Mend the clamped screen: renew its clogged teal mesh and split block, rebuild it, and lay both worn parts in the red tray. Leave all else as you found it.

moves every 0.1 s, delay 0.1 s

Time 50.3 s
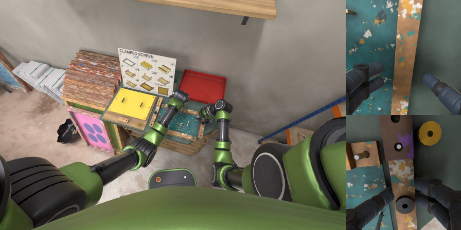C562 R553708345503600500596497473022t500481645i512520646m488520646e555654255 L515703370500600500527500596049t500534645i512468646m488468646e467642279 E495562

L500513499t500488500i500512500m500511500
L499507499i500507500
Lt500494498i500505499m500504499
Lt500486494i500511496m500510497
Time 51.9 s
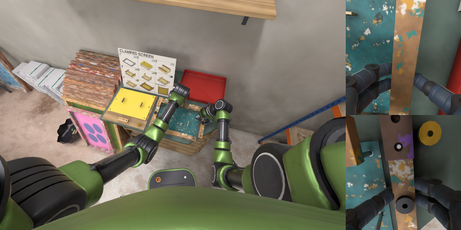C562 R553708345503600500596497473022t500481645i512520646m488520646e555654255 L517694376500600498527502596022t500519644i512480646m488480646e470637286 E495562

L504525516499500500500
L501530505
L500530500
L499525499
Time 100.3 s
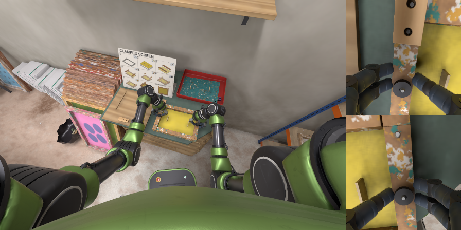C562 R542705338503600499596497473022t500481644i512520646m488520646e554654247 L477705359496600501596504473022t500519644i512480646m488480646e449646278 E495562

Lt500481493i500518493m500518493
L499501499
hold
hold
Rt500511497i500490497m500490497 L500500499t500489497i500510497m500510497
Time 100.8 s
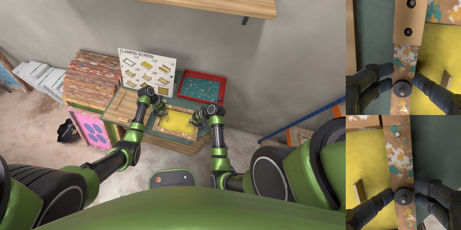C562 R541706338503600499596497473023t500480644i512520646m488520646e554654247 L477706359496600501596504473023t500520645i512480646m488480646e449646278 E495562

R499499499t500501500i500499500m500499500 Lt500499500i500501500m500501500
R499498499t500499500i500501500m500501500 L500499499t500501500i500499500m500499500
R499497499t500498500i500503500m500503500 L500497499t500502500i500497500m500497500
R500493499t500497500i500503500m500503500 L500490499t500503500i500497500m500497500
R500488499t500494500i500506500m500506500 L499481499t500507500i500492500m500493500
R500482499t500493500 L495472498500497500500t500513500i500489500m500489500
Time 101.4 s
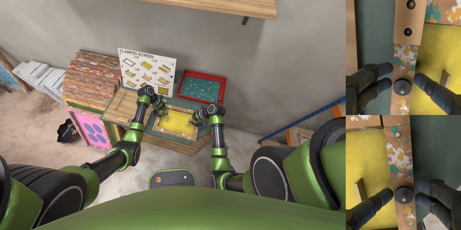C562 R541703338503600499596497473033t500475644i512525646m488525647e554654247 L477702359496600501596504473034t500526645i512474647m488475647e449646277 E495562

R501477499t500495501 L488468497500492500500t500511501
R505475500502497499500t500497501i500502500m500502500 L474475495501482499500i500494500
R511476501504493498500 L460486493501473499500m500497500
R521482502507487497500 L449496491501465499500
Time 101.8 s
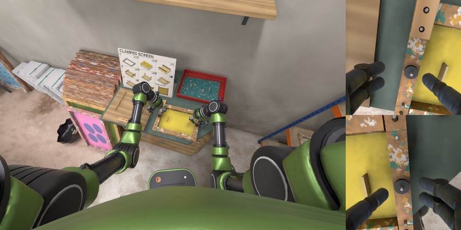C562 R543696338504600502597496476040t500471645i512528646m488528647e554654248 L469694358497600501599503490051t500535646i512467647m488467647e446648273 E495562

R529490502509482496500 L445499491501462499500
R535495502511478495500 L444499491501461499500
R537498503511476493500 L444499491501461499500
R538498503511476492500 L444499491501461499500
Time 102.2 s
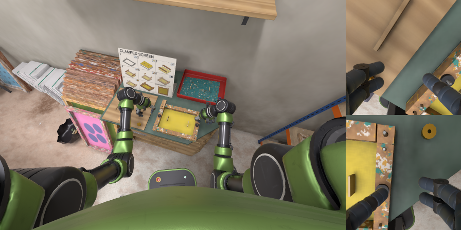C562 R554694340507599515600493499040t500471645i512528646m488528647e554654248 L451694355498600500594502535051t500535646i512467647m488466647e442651264 E495562

R538498504511476491500 L443500491501461499500
R538498504511477490500 L443500491500461500500
R538498504511477489500 L443500491500461500500
R536498503510479489500 L444499491500461500500
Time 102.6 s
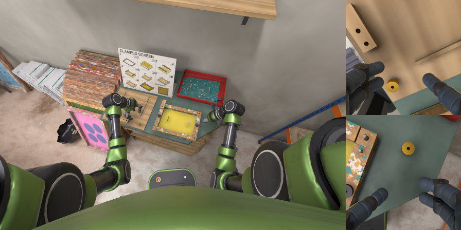C562 R567693342512594531595480525040t500471645i512528646m488528647e554654248 L431694353499600500568500574051t500535646i512467647m488466647e439652257 E495562

R533498503509481489500 L446501491500463500500
R528498502507484490500 L455508492500468500500
R523498502506486491500 L465515494501476500500
R518499501504490493500 L479521496500485500500
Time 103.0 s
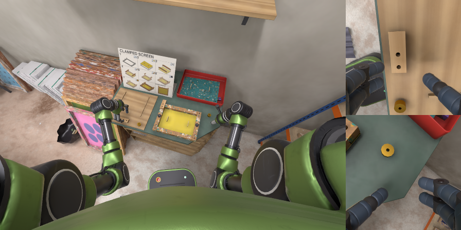C562 R578692343515589542585467541040t500471645i512528646m488528647e554654248 L415697351501600500534500594051t500535646i512467647m488466647e438653254 E495562

R513499501503493495500 L490521498500493501500
R508499500502496497500 L498515499
L500508499
hold
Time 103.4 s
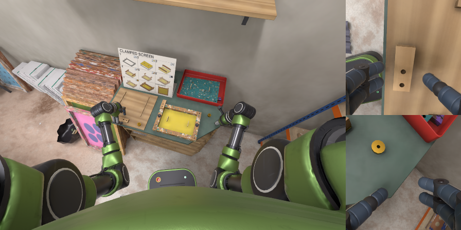C562 R581692344516588546580462546040t500471645i512528646m488528647e554654248 L412702350500600500528500596051t500535646i512467647m488466647e438653253 E495562

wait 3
R500500499
hold
R501501500 L501499500
hold
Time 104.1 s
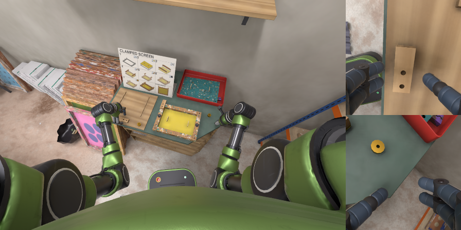C562 R581692344516587546580462546040t500471645i512528646m488528647e554654248 L412703350500600500528500596051t500535646i512467647m488466647e438653253 E495562

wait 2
L500499499
hold
L500500499t500495500i500504500m500504500
R500500499500498498500 L500505499t500488500i500512500m500512500
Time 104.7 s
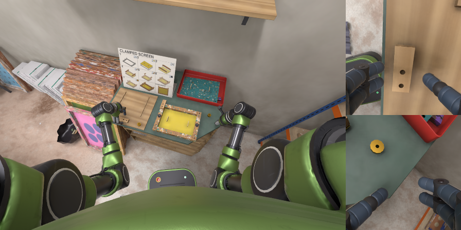C562 R582693344516587546580462546040t500471645i512528646m488528647e554654248 L412702350500600500528500596050t500534646i512467647m488467647e438653253 E495562

R500500498501495496500 L499511499t500488500i500512500
R500500498502490493500 L499512498t500487500i500512500m500512500
R499500498502486490500 L500510499t500497499i500502500m500502500
R499500499502482487500 L500506499t500491497i500507498m500507498
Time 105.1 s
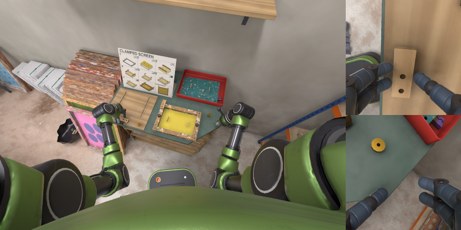C562 R581693344517586549573455552040t500471645i512528646m488528647e554654247 L412706350500600500528500596025t500521646i512479647m488479647e438653253 E495562

R500500499502477484500 Lt500484494i500512496m500512496
R500500499501472481500 L500501499t500478491i500517494m500517494
R500499498499468478500 L500498499t500480492
R500499498496464477500 L500491499
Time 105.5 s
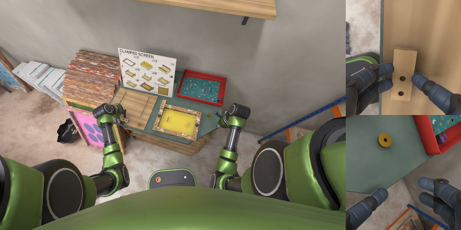C562 R581693344519581556537441572040t500471645i512528646m488528647e553654245 L412707350500600500528500596022t500519644i512480646m488480646e438653253 E495562

R500498498493463477500 L500481499
R500499499490462478500 L501472499
R500500500488462479500 L504468499500501500500
R501501500485462480500 L519473501500506500500
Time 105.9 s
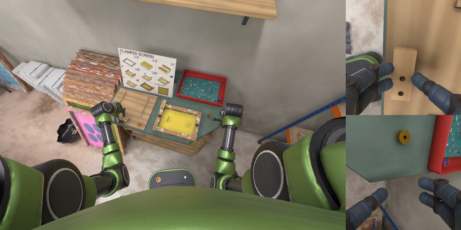C562 R581693344514583554485448584040t500471645i512528646m488528647e553654245 L413698350500600500529500596022t500519644i512480646m488480646e438653253 E495562

R501501500483462482500 L536481502500512500500
R500501500481463484500 L555490504500518500500
R500500501480465487500 L567496505500522500500
R500500500479467489500 L574498505500524500500
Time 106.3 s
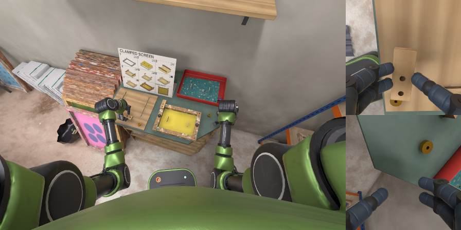C562 R581693344509591540442472577040t500471645i512528646m488528647e554654250 L431694352499600500548500588022t500519644i512480646m488480646e440653253 E495562

R501499501479469491500 L576499505500525500500
R501499500480469493500 L576499506500525500500
R500499501482469495500 L576499506500525500500
R500499500485466496500 L576499505500525499500
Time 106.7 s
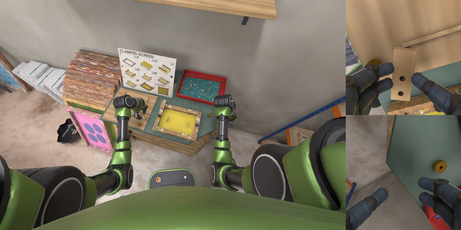C562 R581693344506597523419492557040t500471645i512528646m488528647e555654257 L454694354498600500569501572022t500519644i512480646m488480646e444653256 E495562

R500500499489464496500 L576499505500525499500
R500500499492462496500 L576499505500525499500
R500500499493461496500 L576499505500525499500
R500500499493461497500 L576499505500525500500
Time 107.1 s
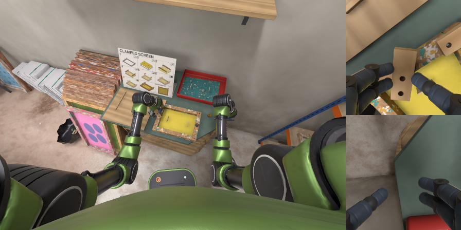C562 R581694344503599512402501517040t500471645i512528646m488528647e554654255 L480694356498600500587502549022t500519644i512480646m488480646e449651263 E495562

R500500500494461498500 L576499506500525500500
R500500500494461499500 L576499506500525500500
R500500499495461499500 L575499506500525499500
R500499499495461500500 L575499505500525499500
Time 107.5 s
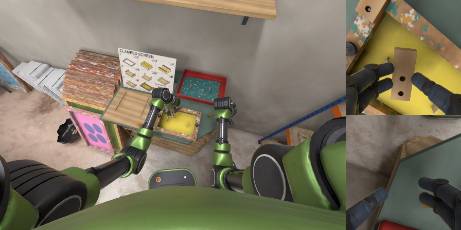C562 R581694344500600505404502471040t500471645i512528646m488528647e554654252 L506694358497600500598503521022t500519644i512480646m488480646e458646274 E495562

R500499499495461501500 L575498505500525499500
R500500499496463501500 L575498505500525500500
R500500500497466501500 L573498505500524500500
R500499500497472502500 L566500505500522499500
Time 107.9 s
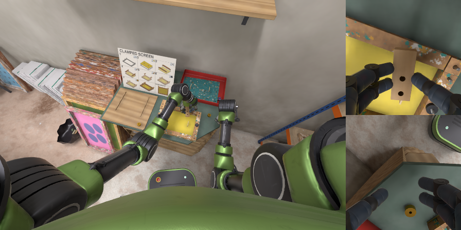C562 R581694344498600499426498433040t500471645i512528646m488528647e554654249 L532694360497600501600503491022t500519644i512480646m488480646e472636287 E495562

R500499500498477502500 L555501504500518499500
R500499499498482502500 L537506502500512499500
R499499499499487501500 L521509500500507499500
R499499498499492500500 L508508499
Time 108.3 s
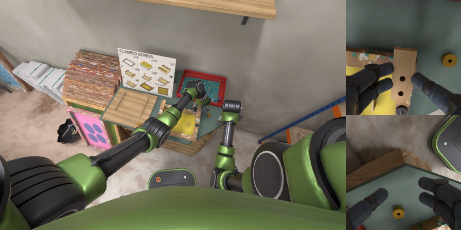C562 R581694344497600495444494417040t500471645i512528646m488528647e553654249 L547697361497600501597503474022t500519644i512480646m488480646e483624295 E495562

hold
R499499499500499500500
R499499499
hold
hold
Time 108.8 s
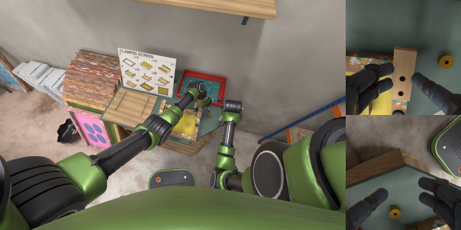C562 R581694344497600495447494415040t500471645i512528646m488528647e554654249 L548698361498600501596502473022t500519644i512480646m488480646e484623296 E495562

hold
hold
R498498498 L498499498
Lt500482493i500517494m500517494
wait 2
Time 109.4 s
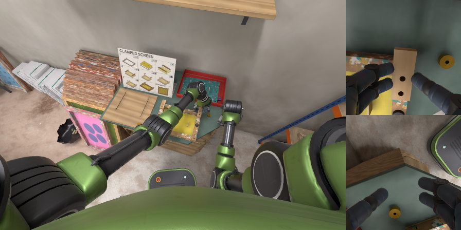C562 R581694344497600495447494416040t500471645i512528646m488528647e554654249 L548698361498600501596502473022t500519645i512480646m488480646e483623296 E495562

hold
L498500498
L498501498500500499500
L498502498
L498503498
L498505498
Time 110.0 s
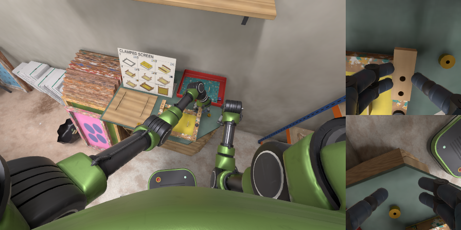C562 R581694344497600495447494416040t500471645i512528646m488528647e554654249 L548698361499600501596501473022t500519645i512480646m488480646e483624296 E495562

L499506499
L499506499
L499506499
L499503499
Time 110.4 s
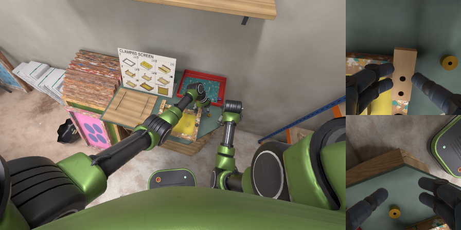C562 R581694344497600495447494416040t500471645i512528646m488528647e554654249 L548701361499600501596501473022t500519645i512480646m488480646e483623296 E495562

hold
hold
R497499501 Lt500486495i500513496m500513496
R496499502 Lt500495499i500505499m500504499
R495499504 Lt500501500i500499500m500499500
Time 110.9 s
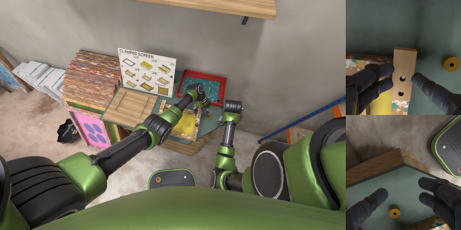C562 R581694344497600495447494416040t500471645i512528646m488528647e554654249 L548701361499600501596501473023t500519645i512480646m488480646e483623297 E495562

R494499505 L499497499t500502500i500498500m500498500
R492499507 L499488498t500503500i500497500m500497500
R491499508 L495480498500498500500t500504500i500496500m500496500
R490499510 L479478495500492500500t500507500i500494500m500494500
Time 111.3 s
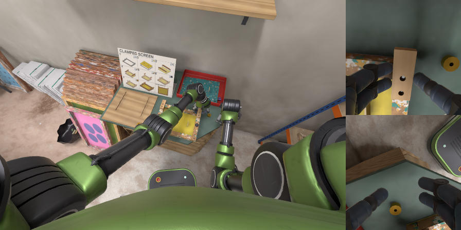C562 R579694346497600495447494416040t500471645i512528646m488528647e554654251 L548699361499600501596501473028t500522645i512477646m488477646e483624295 E495562

R489499511 L459483491499485500500
R487499512 L441490488499478500500
R486499514 L431495486499474500500
R485499515 L426498485500472500500
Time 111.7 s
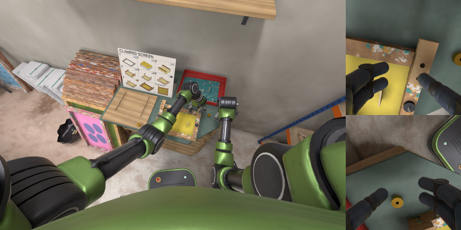C562 R575694350497600495447494416040t500471645i512528646m488528647e554654255 L534694359499600500600501491040t500529645i512472647m488472646e470638284 E495562

R485499516 L424499485500471500500t500501500
R485500516 L424500485499471500500
R486502515 L424500485499471501500
R488504513 L425500485499471501500
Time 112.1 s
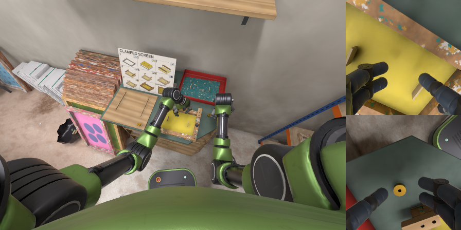C562 R571694356497600495447494416040t500471645i512528646m488528647e555653260 L509694354500600499597500525041t500529645i512472647m488471646e456648269 E495562

R490507510 L425500485499471501500
R493509507 L425500485500471501500
R495511504 L425500485500471502500
R497511501 L425500485500471502500
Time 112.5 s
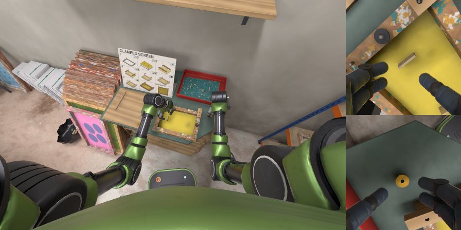C562 R568697360497600495447494416040t500471645i512528646m488528647e555653262 L483694349500600498583501556041t500530645i512472647m488471646e448653256 E495562

R499511500 L425500486499471502500
R499510499 L425500486499471501500
R500511499 L427501486499472501500
R500510499 L436507488500476502500
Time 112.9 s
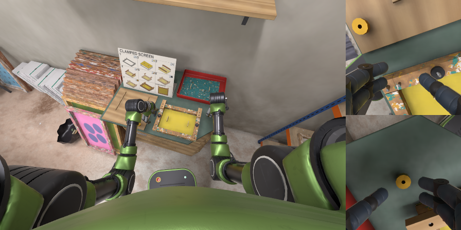C562 R567701360497600495447494416040t500471645i512528646m488528647e555653262 L458694345500600497559502581041t500530645i512472647m488471646e444654246 E495562

R500508499 L448514490500480502500
R500507499 L467521493500487502500
R500505500 L484523496
R500503500 L495517498
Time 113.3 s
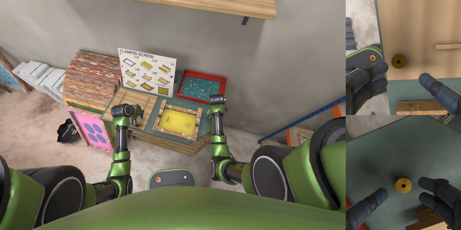C562 R567704360497600495447494416040t500471645i512528646m488528647e555653262 L442699342499600497540503591041t500530645i512472647m488471646e443654242 E495562

hold
hold
hold
hold
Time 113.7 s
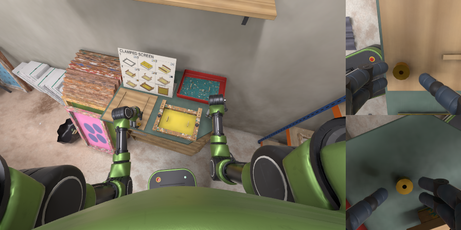C562 R567705361497600495447494416040t500471645i512528646m488528647e555653262 L441702342498600497540503592041t500530645i512472647m488471646e443654242 E495562

hold
hold
R501499499 L501500500
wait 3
R500500499
hold
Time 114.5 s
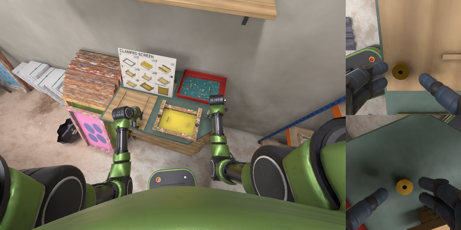C562 R567705360497600495447494416040t500471645i512528646m488528647e555653262 L441702342498600497540503592041t500530645i512472647m488471646e443654242 E495562

Re500496501 L500500499e500496501
R500500499e500492501 Le500492500
Re500487500 Le500487500
Re500484500 Le500484500
Re500481501 Le500481500
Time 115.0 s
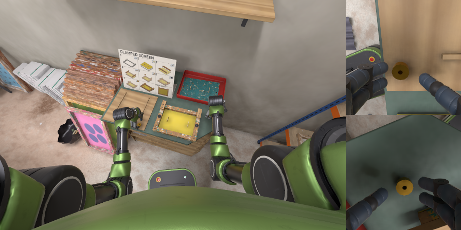C562 R567708360497600495447494415040t500471645i512528646m488528647e555653262 L441706342498600497540504592041t500530645i512472647m488471646e443654242 E495562

R500500499e500479501 Le500479500
Re500477502 Le500477501
Re500475502 Le500475501
R500500499e500474503 L500500499e500474502
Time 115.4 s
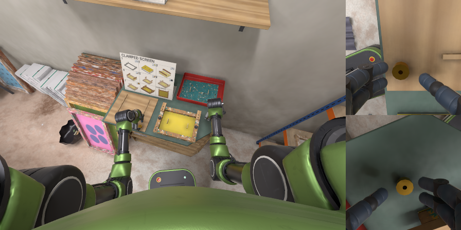C562 R567716360497600495447494416040t500471645i512528646m488528647e555653262 L441714342498600497540504592041t500530645i512472647m488471646e443654242 E495562

Re500473503 Le500474503
Re500473504 Le500474503
Re500473505 Le500474504
R500499499e500473505 Le500474505
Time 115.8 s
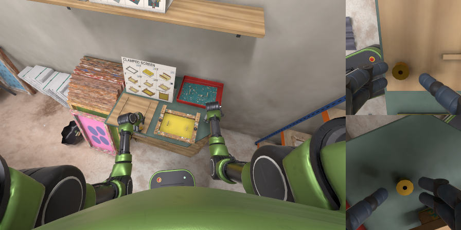C562 R567725360497600495447494416040t500471645i512528646m488528647e555653263 L441723342499600497540504592041t500530645i512472647m488471646e443654242 E495562

Re500473506 Le499474505
Re500476506 Le499477505
Re500479506 L500499499e499480505
Re500483505 Le499484505
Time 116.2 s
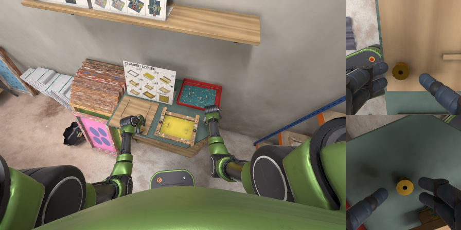C562 R567733361497600495447494416040t500471645i512528646m488528647e555653265 L441731342498600497540504592041t500530645i512472647m488471646e443654244 E495562

R500498499e500486504 L500498499e500487504
Re500490503 Le500491503
hold
hold
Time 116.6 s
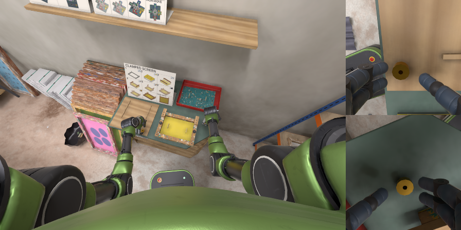C562 R567737360497600495447494416040t500471645i512528646m488528647e555652266 L441734342498600497540504592041t500530645i512472647m488471646e443654245 E495562

hold
R500505499t500501500i500499500m500498500 L499506498t500499500i500502500m500501500
R499512498500500501500t500510500i500490500m500490500 L499512497t500491500i500510500m500510500
R499514498t500512500i500488500m500488500 L499514497t500489500i500512500m500512500
R500511499t500512500i500488500m500488500 L500511498t500489500i500512500m500512500
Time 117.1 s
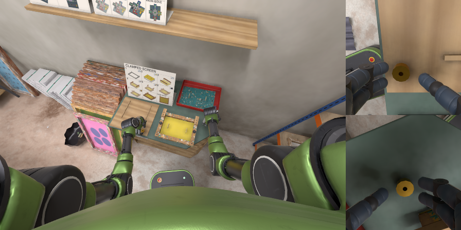C562 R567739360497600495447494416031t500475645i512524647m488524647e555652268 L441737342498600497540504592033t500525645i512476647m488476647e443654245 E495562

Rt500502500i500499500m500498500 L500507499t500498500i500501500m500501500
Rt500506498i500496499m500495499 Lt500497499i500503499m500503499
Rt500510496i500492497m500492497 Lt500492497i500506498m500506498
Rt500512495i500490496m500490496 Lt500487495i500511496m500511496
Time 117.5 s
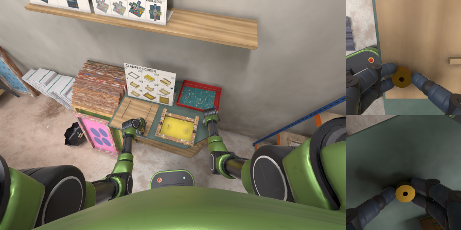C562 R567741360496600495447494416017t500483645i512518646m488517647e555652268 L441739342498600497540503592020t500519645i512482646m488482646e443654246 E495562

Rt500508497i500493498m500493498
R500498499t500508497i500492498m500492498 L500498499t500488496i500511497m500510497
R500491499 L500491499i500511496
R500482499m500492497 L500483499
